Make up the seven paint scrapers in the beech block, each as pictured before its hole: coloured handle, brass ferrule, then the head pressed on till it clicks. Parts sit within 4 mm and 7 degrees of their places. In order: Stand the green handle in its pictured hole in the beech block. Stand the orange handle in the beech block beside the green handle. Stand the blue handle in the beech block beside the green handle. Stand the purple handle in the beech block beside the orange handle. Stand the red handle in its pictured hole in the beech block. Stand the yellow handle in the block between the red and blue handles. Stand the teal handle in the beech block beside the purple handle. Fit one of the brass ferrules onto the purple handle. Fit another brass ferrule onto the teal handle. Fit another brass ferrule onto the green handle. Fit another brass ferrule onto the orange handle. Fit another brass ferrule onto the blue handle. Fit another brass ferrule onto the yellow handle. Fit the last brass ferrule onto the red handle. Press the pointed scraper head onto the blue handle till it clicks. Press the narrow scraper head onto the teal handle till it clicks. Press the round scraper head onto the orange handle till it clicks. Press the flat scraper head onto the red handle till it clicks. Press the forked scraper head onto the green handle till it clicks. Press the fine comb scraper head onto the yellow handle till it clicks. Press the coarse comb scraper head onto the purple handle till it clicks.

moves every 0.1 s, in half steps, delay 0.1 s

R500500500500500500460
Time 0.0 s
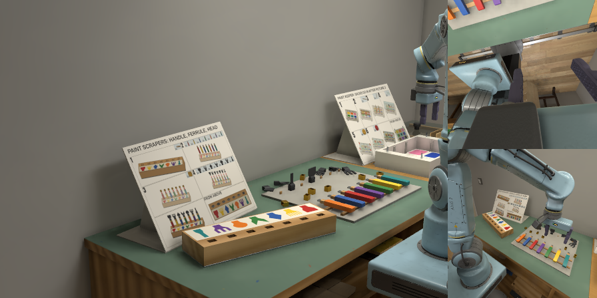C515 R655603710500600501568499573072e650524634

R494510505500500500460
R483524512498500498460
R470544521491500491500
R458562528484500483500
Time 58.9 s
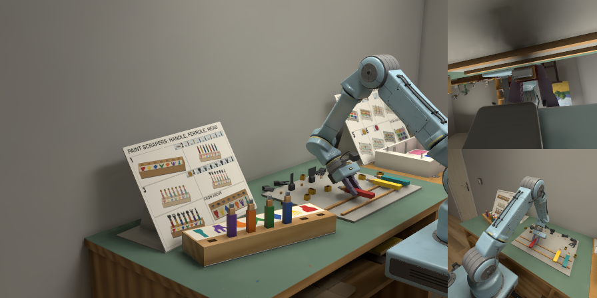C515 R605659708553572456567495574021e613558693

R476476456544492482500
R478482462553490483500
R476482462557488487500
R474482462558488495500
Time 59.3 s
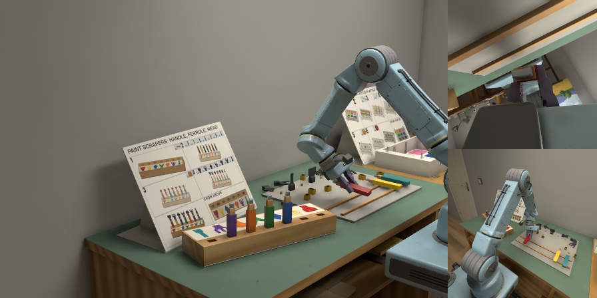C515 R599654699564575486560462570021e606551674

R474482462558488502500
R472482460555488511500
R470480459554488517500
R468480457552486523500
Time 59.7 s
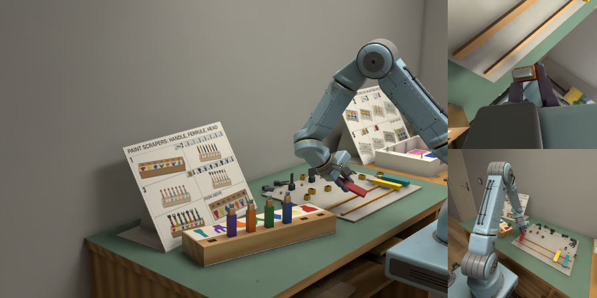C515 R593650690561576524557437553021e605545654

R466480455549486531500
R466480455544486538500
R465480453538486543500
R463480451531484547500
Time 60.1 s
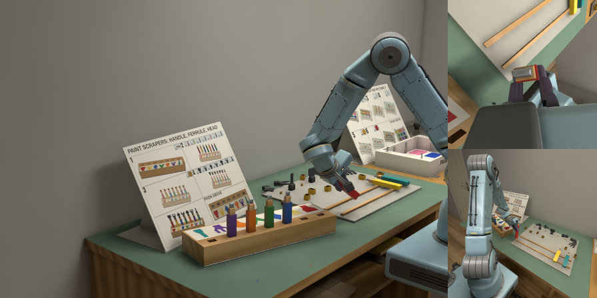C515 R586646681538574556568437537021e610540637

R461478447523482550500
R461478445513484553500
R458478444505482556500
R458478442497482557500
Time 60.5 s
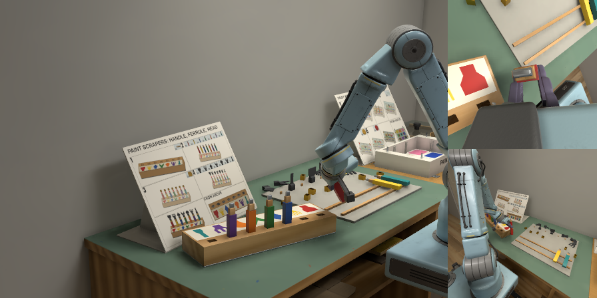C515 R577641669502572570584461538021e620535628

R458478438489482553500
R460484438486484544500
R464494439489488531500
R473506452492494517500
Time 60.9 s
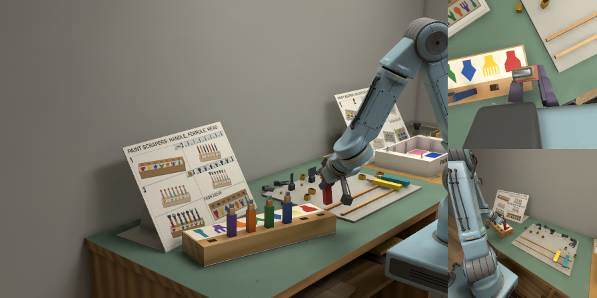C515 R568637655467571563586495551021e626532625

R486516477
R495518494
hold
hold
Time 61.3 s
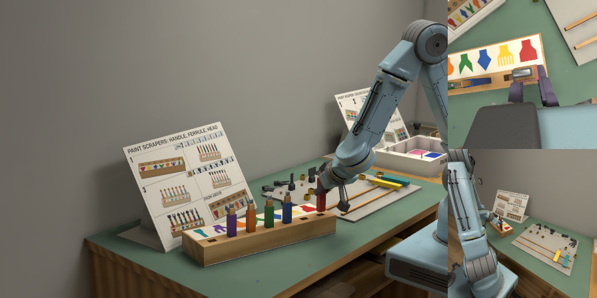C515 R565640651463571560585500552021e624533623

R500502502
hold
R500500500
hold
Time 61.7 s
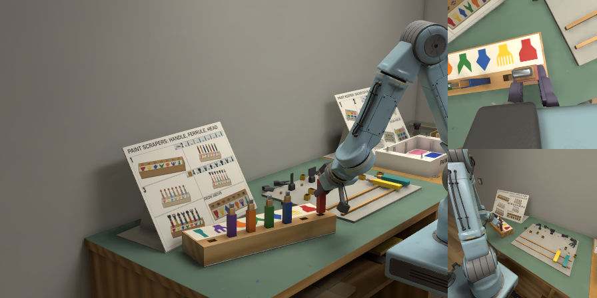C515 R565640651463571560585500552021e623533623

hold
hold
R500506502500498502500
R500512502
R500514502
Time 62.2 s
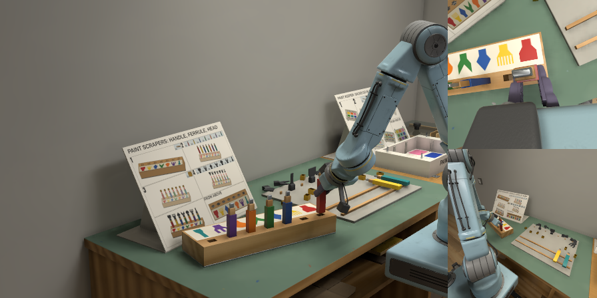C515 R565641651462570560585501553021e622534623

R500516500
R500522500
R500528500
R500532500
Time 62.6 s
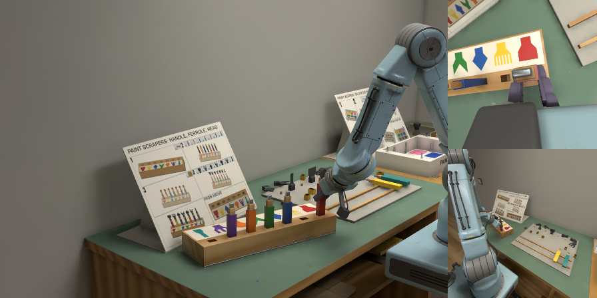C515 R565645651462570560585501553021e618536622

R502532500
R500524500
R500516500
R500508500
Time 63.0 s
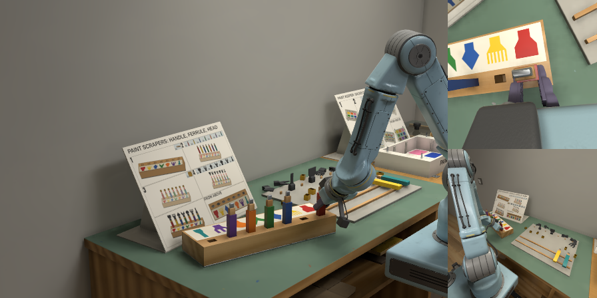C515 R565651651462570560585501553021e613540620

R500504500
hold
hold
hold
R500502500500500500510
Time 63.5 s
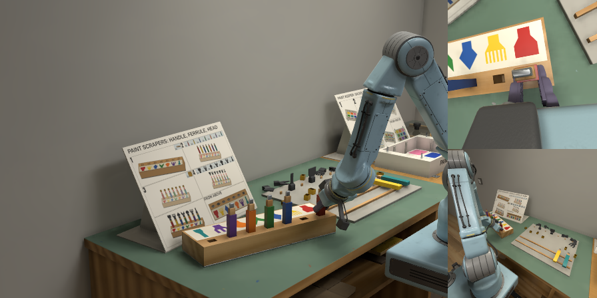C515 R565652651462570560585501553021e612540620

R500502500500500500509
hold
hold
R500496498
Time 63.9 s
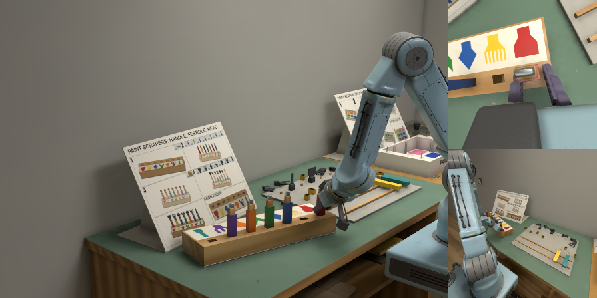C515 R565652651462570560585501553031e612540620

R501490490
R508478477
R517462466
R524450458
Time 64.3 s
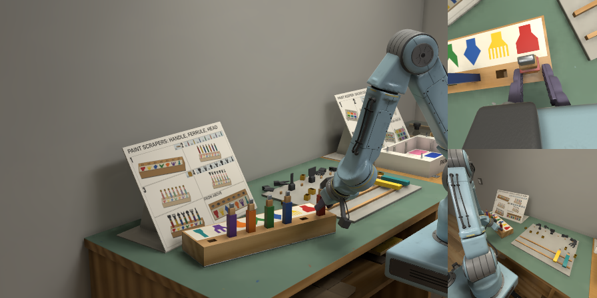C515 R567647646462570560585501553030e618537620

R528446451
R527442449
R527440449
R524452480504502496500
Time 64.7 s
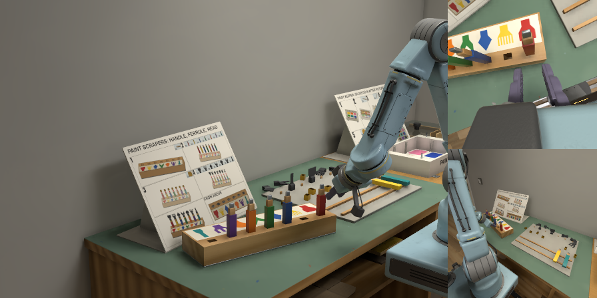C515 R573635636462570560585501553030e632530621

R521470532511504491500
R516488581518508482500
R513504611525514469500
R512512623526518457500
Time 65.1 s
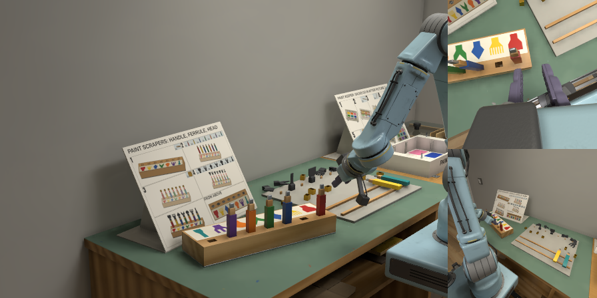C515 R577631650476567571587482547030e633530624

R514512623521522450500
R519512619513524447500
R525514614505524445500
R528516608495524446500
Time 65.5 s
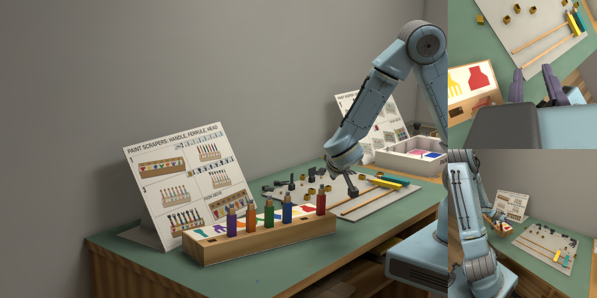C515 R581634676514561578578445529030e618535629

R532516603485524447500
R535518597477524452500
R537518591470524457500
R539518589464522459500
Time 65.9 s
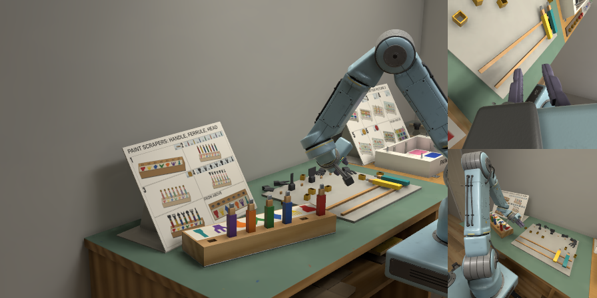C515 R589638697550561561559424528030e607542642

R540520585458520464500
R542520582451520470500
R540520579448520479500
R543520574447518487500
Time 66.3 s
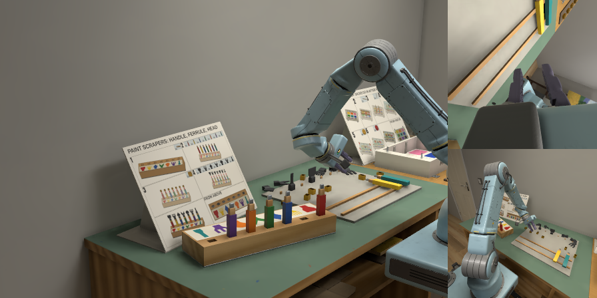C515 R598642716571564529548426547030e601550662

R545522570443516493500
R548524566444516501500
R550526562442516507500
R554526557443514515500
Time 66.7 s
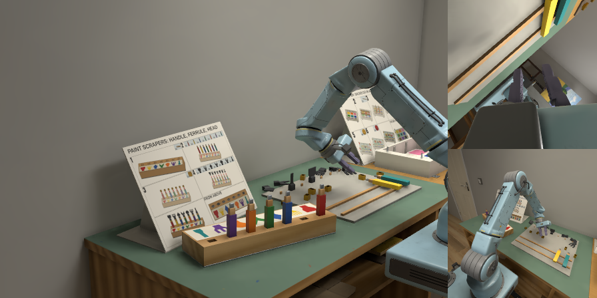C515 R609647730573568491555451568030e605558685

R553526553448512521500
R559526555452512527500
R564528558458510528500
R563532550468506525500
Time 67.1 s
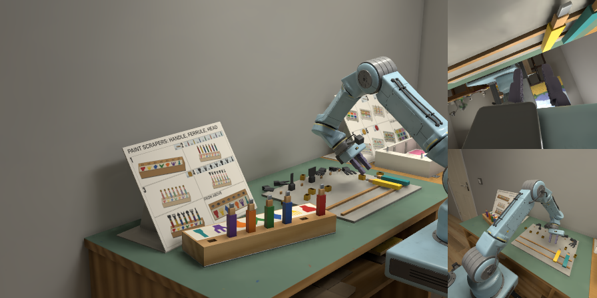C515 R622653743557571459566489574030e618566705

R557536531483504514500
R545534512494502505500
R528526497
R513516493
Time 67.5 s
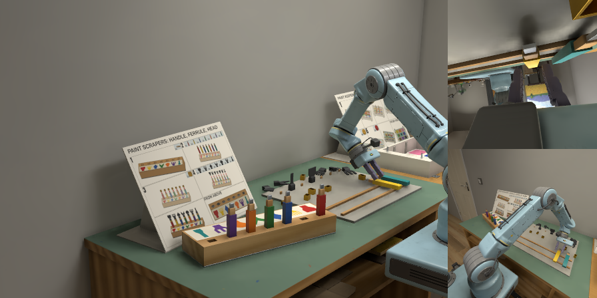C515 R632660746552571452568500573030e624571712

hold
R502502498
R500500500
hold
